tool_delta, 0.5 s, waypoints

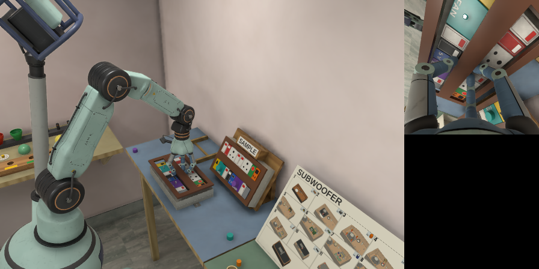R -102 868 1183, -4 100 -8, 83 8 55, 28, tips 0 -37 147, 5 8 146, -18 8 144. Base. Camera 1735, -1 51 86, 100 2 0

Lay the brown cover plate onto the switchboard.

R499500500500500505485t500512497i499490498m499499500 B500500500
